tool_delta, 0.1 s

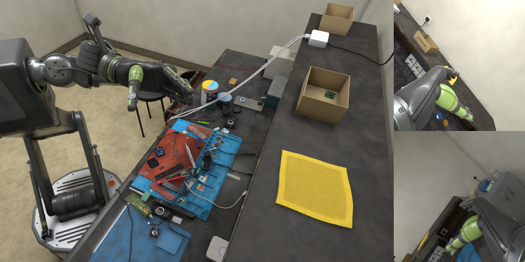R -553 420 67, 97 0 24, 24 0 -97, 96, tips 15 -12 123, 21 106 124, 4 106 125, -13 107 122, -28 104 102. L -60 310 360, 39 7 -92, -92 -1 -39, 96, tips 15 12 123, 21 -106 124, 4 -106 125, -13 -107 122, -28 -104 102. Camera 1578, 2 74 67, 100 -3 0

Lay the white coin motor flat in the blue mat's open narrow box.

R519500501500500500500 L519500498
